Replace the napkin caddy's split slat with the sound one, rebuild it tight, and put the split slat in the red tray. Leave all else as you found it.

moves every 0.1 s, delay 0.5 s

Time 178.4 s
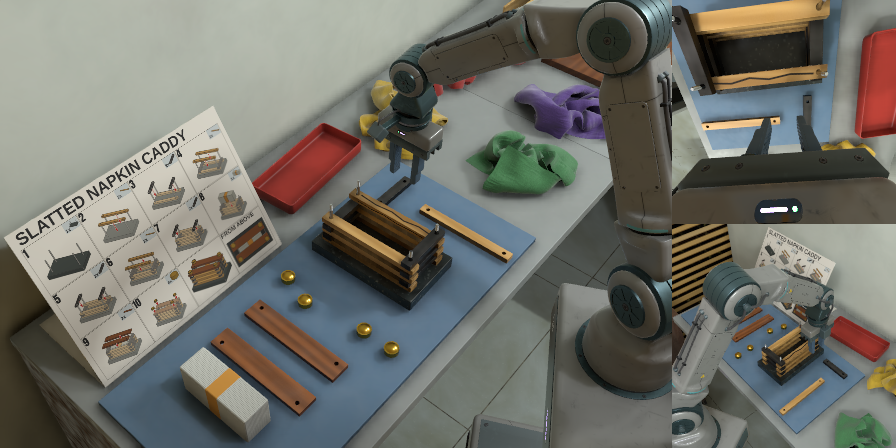C547 R534736497499600501423499564036e594630454

R506505465
R504507478
R502508490
R500506498
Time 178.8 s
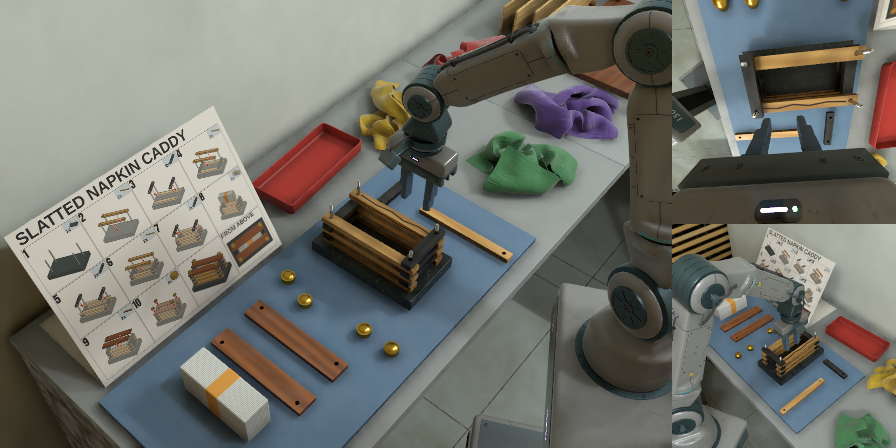C547 R537733479500600501423499564036e598625443

hold
R500501500
hold
hold
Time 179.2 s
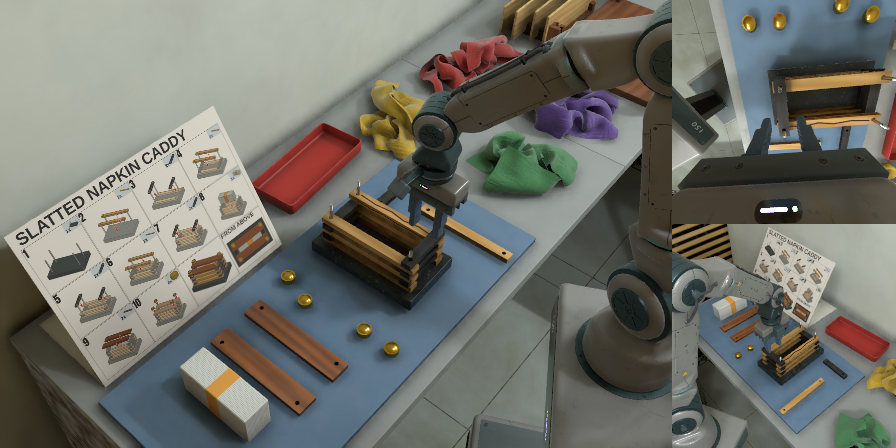C547 R539736465500600500422500563036e600623434

hold
R500511499
R500522498e492505516
R499525498
R499520499
